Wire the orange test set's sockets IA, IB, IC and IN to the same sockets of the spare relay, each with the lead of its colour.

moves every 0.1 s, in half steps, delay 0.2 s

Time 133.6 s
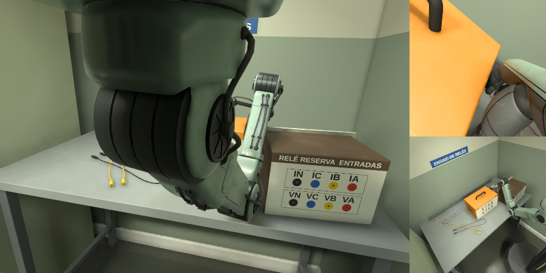C518 R549571457500600500521500598115t519487648i527625649m505626650r484626645e524581378

hold
R500498500
R500492500e500492500
R500484500e500484500
R500476500e500476500
R500470500e500470500
R500462500e500462500
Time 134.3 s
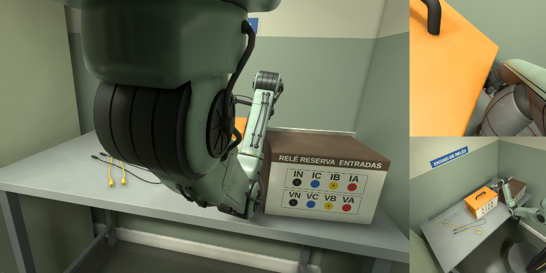C518 R549569457500600500521500598115t519487648i527625649m505626650r484626645e524579379

R500456500e500458502
R500450500e502454504
R498452500e500456504
R498458500e500460500
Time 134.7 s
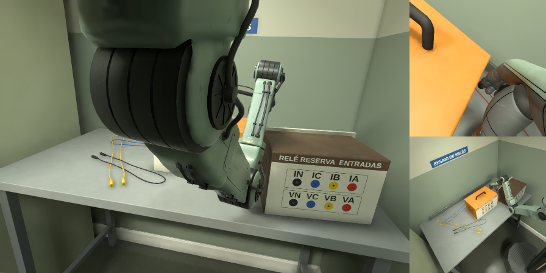C518 R549560457500600500521500598115t519487648i527625649m505626650r484626645e524568379

R500460500e500460500
R500458500e500458500
R500458498e500458500
R500462498e500462498
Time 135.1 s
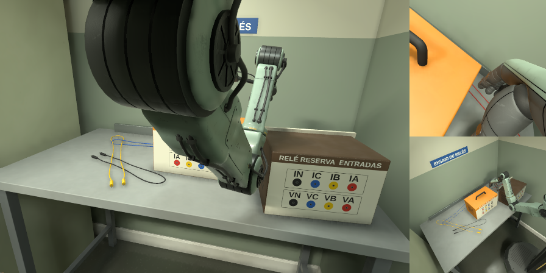C518 R549551457500600500521500598115t519487648i527625649m505626650r484626645e524562379

R500462500e500460500
R500460500e500460500
R500458500e500458500
R500460500e500460498
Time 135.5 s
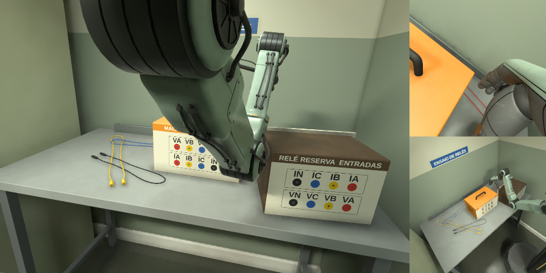C518 R549542457500600500521500598115t519487648i527625649m505626650r484626645e524553379

R500458500e500458500
R500460500e500460500
R500460500e500460500
R500460500e500460500
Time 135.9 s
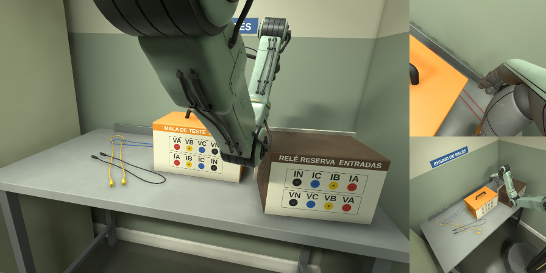C518 R549533457500600500521500598115t519487648i527625649m505626650r484626645e524543379

R500460500e500460500
R500462500e500462500
R500462500e500462500
R500460500e500460500
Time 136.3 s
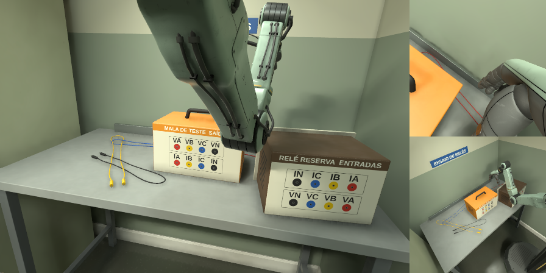C518 R549523457500600500521500598115t519487648i527625649m505626650r484626645e524532379

R500458500e500458500
R500458500e500458500
R500460500e500460500
R500462500e500462500
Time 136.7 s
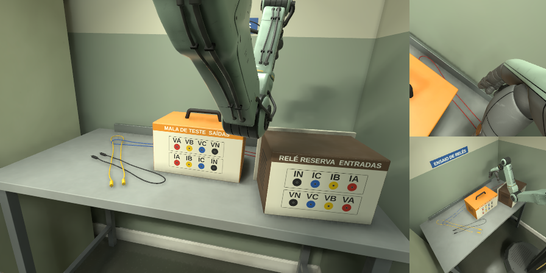C518 R549515457500600500521500598115t519487648i527625649m505626650r484626645e524525379

R500462500e500462500
R500462500e500462500
R500462500e500462500
R498462500e500462500
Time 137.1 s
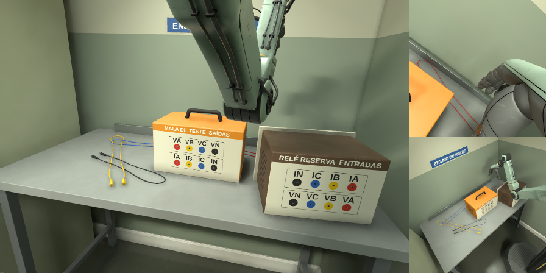C518 R549506457500600500521500598115t519487648i527625649m505626650r484626645e524517379

R498460500e500462500
R500460498e500462500
R500466498e500464498
R500474500e498468494
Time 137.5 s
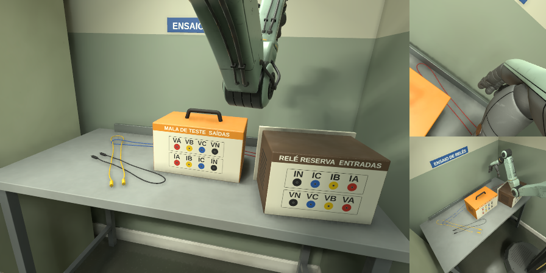C518 R549498457500600500521500598115t519487648i527625649m505626650r484626645e524508379

R500482500e498476494
R500488500e500486498
hold
hold
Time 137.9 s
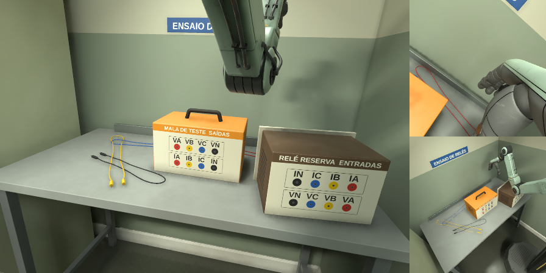C518 R549492457500600500521500598115t519487648i527625649m505626650r484626645e524501378

hold
Ri499500500m500497500
Ri497500500m500477497r500485501
Ri494500500m501444479r500454492
Ri494500499m502434451r502428461
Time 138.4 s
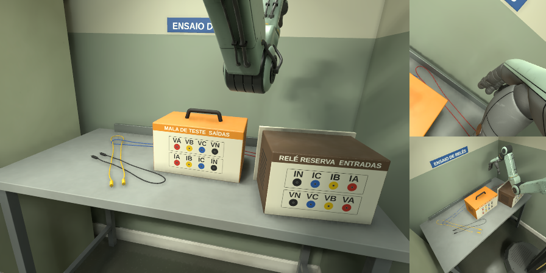C518 R549491457500600500521500598115t519487648i527625649m505625650r484626645e524501378

Rm502453446r503439441
Ri498501499m502482462r503469448
hold
Rm501499495r500499491
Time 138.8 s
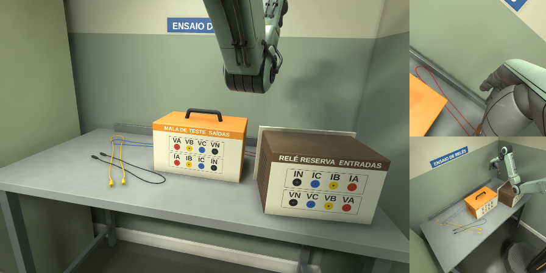C518 R549491457500600500521500598082t519487647i521621650m507556606r485554611e524501378

R500500500t500501500i499501500r500501494
R502508496500508502500t500504501i499498500m500500499
R503518490502520506500t500507501i500494500
R505532484503534512500t500509501i500491500
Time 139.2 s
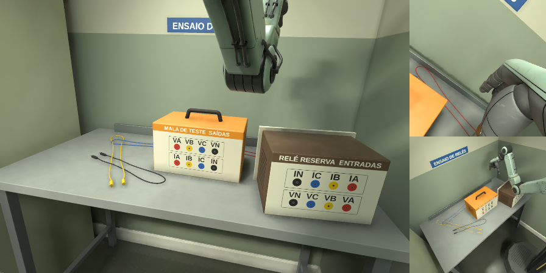C518 R549491457500600500521500598080t520487648i520620650m508552590r486547583e524501378

R509542477505546514500t500511500i500490499
R510546473505550516500t500511500i500490500
R508548473505550516500t500511500i500490497
R508548473505550516500t500510500i500489492
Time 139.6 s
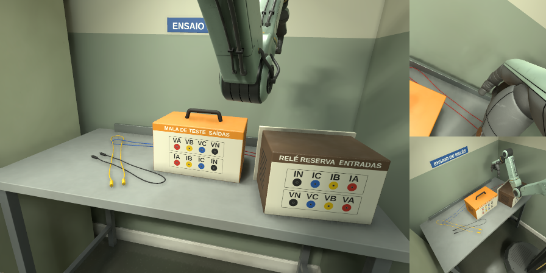C518 R550498454493600503544500590065t520497649i520610650m508553590r487548580e521507373

R508548473503550516500t500510495i501490486
R508548471503552514500t500511487i502491483
R508548471505552514500t501510484i502491488
R506548472505550516500t502507485i502491494
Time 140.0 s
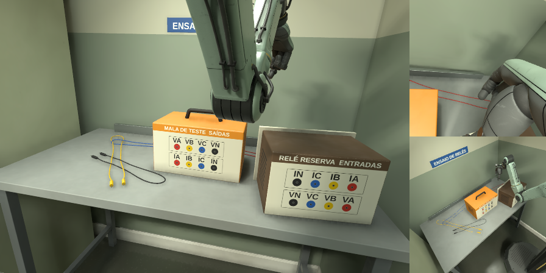C518 R552509447482597513578506563041t520513646i520594639m508553590r487548580e515517363

R506548472505550516500t502507491i502491499
R506544474505546512500t501508495i501495500
R505538478503540510500t500510498i500496500
R503530484502530508500t500501500i500497499m500500499r500500499
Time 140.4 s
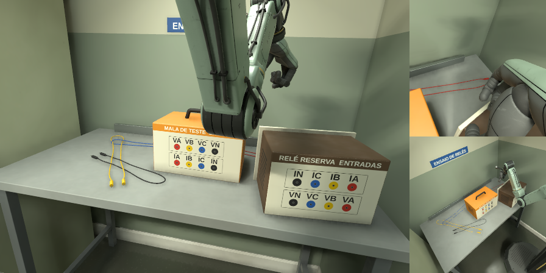C518 R553520441478594526595514529025t522524630i523583630m508553590r487548580e511522356

R501522488502522506500t500498500i499500500r500500501
R502514492500514504500t501500500i500500501r500500501
Rt500504500i500500501
Rm500500501
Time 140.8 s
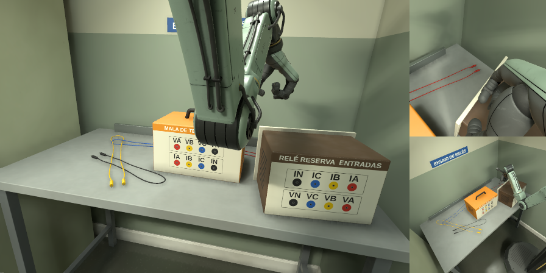C518 R554526438479592532598519509020t522527629i523580630m508553589r487548580e509524353

Rt500504499i501495498m500499500r500500499
Rt500499500i500500499m500500501
Rt500501500i500501500 B503500498
B510500494
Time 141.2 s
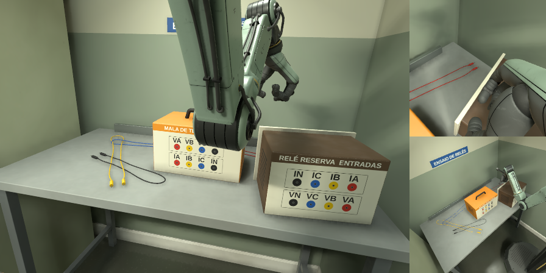C518 R554526438479592532598519508015t522532629i523579630m508552590r487548580e509524353

B519500489
B529500484
B537499479
B544499475
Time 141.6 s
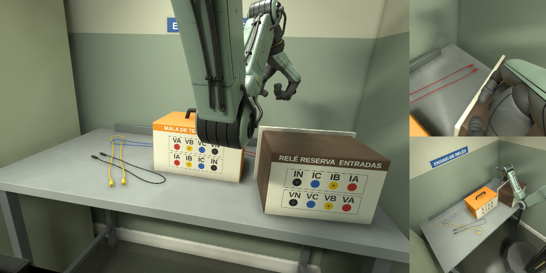C518 R558526442480592533598519506015t522533629i523580630m508553590r487548579e513524360

R502502502 B549499473
R502500500 B554499470
R502500500 B557498467
B560498466
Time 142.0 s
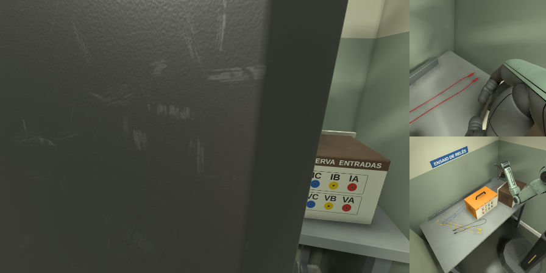C518 R572526454482592534598519499015t522533629i523580630m508553590r487548579e520524373

B561498467
B559498468
B556498468
B553498471
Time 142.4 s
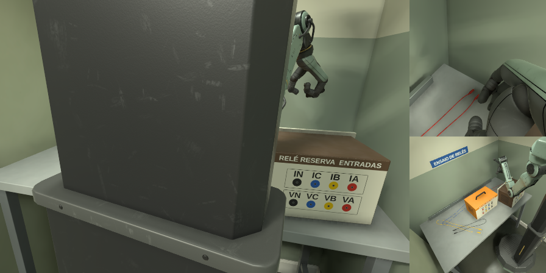C518 R599526471486592536597519488015t522533629i523580630m508553590r487548579e540524399

B548499474
B542499478
B535499480
B526499485
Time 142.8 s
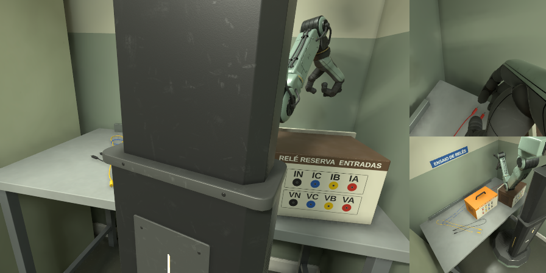C518 R618526481489592537596519480015t522533629i523580630m508553590r487548579e551524412

R496498496 B517499491
B508500496
R496496496
hold
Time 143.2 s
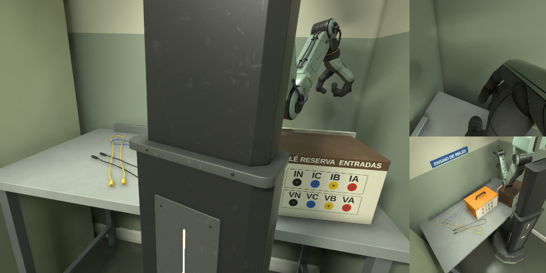C518 R630527487491592537595519475015t522533629i523580630m508553590r487548579e560524421

hold
hold
hold
hold
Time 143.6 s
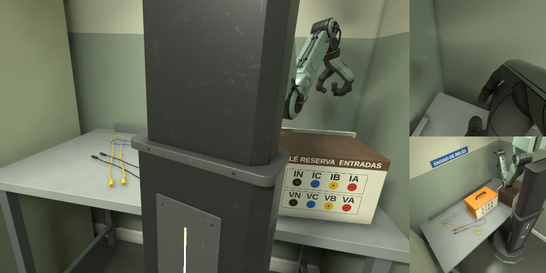C518 R630526486491592537595519475015t522533629i523580630m508553590r487548579e560524421

hold
R500520494498512500500
R501546488496526500500
R501570484494538498500
